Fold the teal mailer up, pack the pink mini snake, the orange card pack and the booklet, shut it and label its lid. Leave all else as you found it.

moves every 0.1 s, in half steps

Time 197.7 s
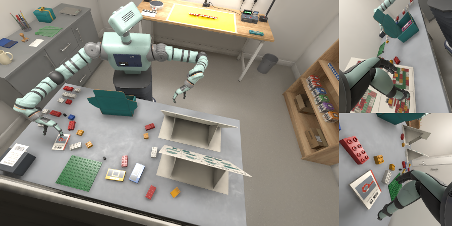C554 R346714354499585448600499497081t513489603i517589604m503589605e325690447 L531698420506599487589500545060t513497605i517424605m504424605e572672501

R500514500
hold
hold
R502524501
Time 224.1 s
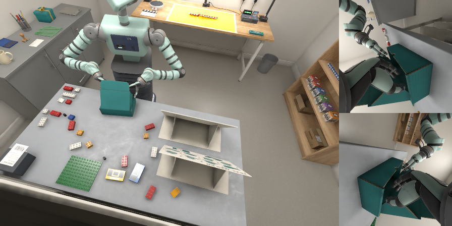C554 R401713440503556417600500503031t512518605i518561605m503561605e314696509 L447714436488554417599500486031t513482605i518439606m503439606e537707500

R425472522527506499500t500482500i500517500m500517500 L512482522508500498500t500513500m500488500
R415462506536510497500t500481500i500518500m500518500 L525484516510498497500
R422450494542516493500t500482499i500517499m500518500 L541486508514498498500
R439436481543524491500 L548488502516498500500
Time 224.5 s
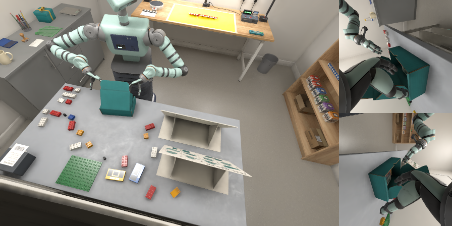C554 R384706443499575434600497495076t512495605i518584605m503583606e301671511 L452712439490561421599500487055t513494605i518427606m503427606e543701500

R459428469543530489500 L550488501516496498500
R472424466542534485500 L549486498516496498500
R485424465537536484500 L545484490520498497500
R507428463531540484500 L538480480524498498500e523442477
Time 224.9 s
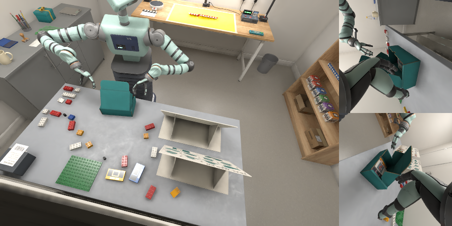C554 R377690436494592461595493469081t513490603i518589604m503590606e301655505 L463709438492571430599500489055t513495605i518427606m503427606e552688499

R529434461523546486500 L529478470526496497500e512450468
R546438461519548487500 L523478463526496497500
R554440461515550488500 L518478460526496497500
R556442461513552488500 L515480461527496499500
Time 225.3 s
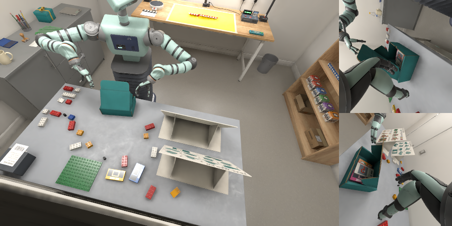C554 R386677427493598479576492436081t512490603i518589604m503590606e309651488 L469706431496584446600500492055t513495605i518427606m503427606e553678491

R558444462513550486500 L512482460527496499500
R562458469512546489500 L507484455524496498500
R566472475510542491500 L502488454524496498500
R563486479506536492500 L496496453524498498500
